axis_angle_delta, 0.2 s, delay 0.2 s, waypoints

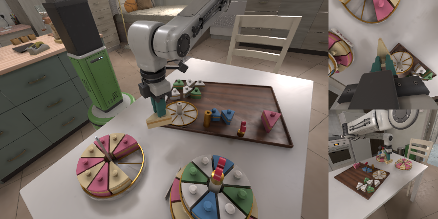R 631 -181 152, 0 0 -100, -93 38 0, 16. Base. Camera 894 -450 484, -50 56 -66, 80 60 -10

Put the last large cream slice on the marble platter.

position: -2.1 -10.1 0.2; rotation: -0.02 0.01 -1.00 12.1; gripper: 1.2
base: 0.0 0.0 0.0
